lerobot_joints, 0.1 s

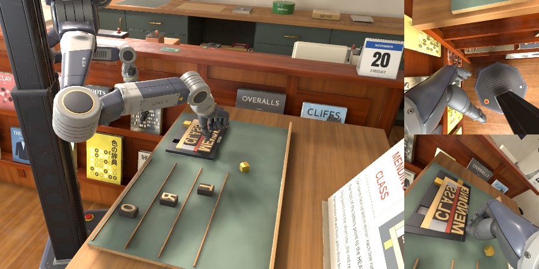R joints 81 62 -102 102 80 -52 -33, 430 -228 88, 2 2 -100, 63 78 3, 0, tips 15 41 124, 16 55 126, 6 44 74, -10 40 66, -21 39 59. L joints 20 -42 -15 125 0 -80 0, 164 126 -10, -52 -22 -82, -84 -4 54, 96, tips 15 12 123, 21 -106 124, 4 -106 125, -13 -107 122, -28 -104 102. Torso joints 672. Base. Camera 263 -1153 645, 13 85 -51, 99 -14 3
{"right_j1.pos": 80.6, "right_j2.pos": 61.8, "right_j3.pos": -101.7, "right_j4.pos": 102.4, "right_j5.pos": 79.9, "right_j6.pos": -51.8, "right_j7.pos": -32.9, "right_grip.pos": 0, "right_thumb_x.pos": 15.1, "right_thumb_y.pos": 40.7, "right_thumb_z.pos": 124.4, "right_index_x.pos": 16.1, "right_index_y.pos": 55.4, "right_index_z.pos": 125.9, "right_middle_x.pos": 6.1, "right_middle_y.pos": 43.7, "right_middle_z.pos": 74.0, "right_ring_x.pos": -10.2, "right_ring_y.pos": 40.1, "right_ring_z.pos": 65.8, "right_little_x.pos": -21.2, "right_little_y.pos": 39.1, "right_little_z.pos": 59.3, "left_j1.pos": 19.7, "left_j2.pos": -42.2, "left_j3.pos": -15.2, "left_j4.pos": 124.8, "left_j5.pos": -0.4, "left_j6.pos": -79.8, "left_j7.pos": 0.4, "left_grip.pos": 100, "left_thumb_x.pos": 15.1, "left_thumb_y.pos": 12.0, "left_thumb_z.pos": 123.1, "left_index_x.pos": 21.1, "left_index_y.pos": -105.7, "left_index_z.pos": 124.2, "left_middle_x.pos": 4.0, "left_middle_y.pos": -106.2, "left_middle_z.pos": 125.3, "left_ring_x.pos": -12.5, "left_ring_y.pos": -106.9, "left_ring_z.pos": 121.5, "left_little_x.pos": -28.1, "left_little_y.pos": -104.4, "left_little_z.pos": 102.2, "t1.pos": 672.1, "forward.pos": 0.0, "left.pos": 0.0, "turn_left.pos": 0.0}

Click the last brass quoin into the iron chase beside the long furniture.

{"right_j1.pos": 80.8, "right_j2.pos": 62.0, "right_j3.pos": -101.7, "right_j4.pos": 103.1, "right_j5.pos": 78.6, "right_j6.pos": -51.6, "right_j7.pos": -31.0, "right_grip.pos": 0, "right_thumb_x.pos": 15.0, "right_thumb_y.pos": 41.9, "right_thumb_z.pos": 124.4, "right_index_x.pos": 16.6, "right_index_y.pos": 51.5, "right_index_z.pos": 125.7, "right_middle_x.pos": 5.9, "right_middle_y.pos": 44.0, "right_middle_z.pos": 74.1, "right_ring_x.pos": -10.3, "right_ring_y.pos": 40.2, "right_ring_z.pos": 66.0, "right_little_x.pos": -21.0, "right_little_y.pos": 39.5, "right_little_z.pos": 59.3, "left_j1.pos": 19.7, "left_j2.pos": -42.2, "left_j3.pos": -15.2, "left_j4.pos": 124.9, "left_j5.pos": -0.4, "left_j6.pos": -79.8, "left_j7.pos": 0.4, "left_grip.pos": 100, "left_thumb_x.pos": 15.1, "left_thumb_y.pos": 12.0, "left_thumb_z.pos": 123.1, "left_index_x.pos": 21.1, "left_index_y.pos": -105.7, "left_index_z.pos": 124.2, "left_middle_x.pos": 4.0, "left_middle_y.pos": -106.2, "left_middle_z.pos": 125.3, "left_ring_x.pos": -12.5, "left_ring_y.pos": -106.9, "left_ring_z.pos": 121.5, "left_little_x.pos": -28.1, "left_little_y.pos": -104.4, "left_little_z.pos": 102.2, "t1.pos": 672.1, "forward.pos": 0.0, "left.pos": 0.0, "turn_left.pos": 0.0}
